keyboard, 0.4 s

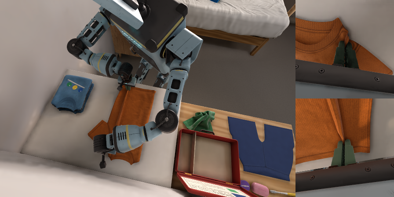R -92 900 515, 1 100 0, -98 1 21, 3. L -177 901 107, -1 100 -1, -98 -1 21, 4. Base. Camera 915, 4 90 44, 100 -5 0

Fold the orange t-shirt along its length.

R> r5 x3 L> d1 r7 w1 e1 x2
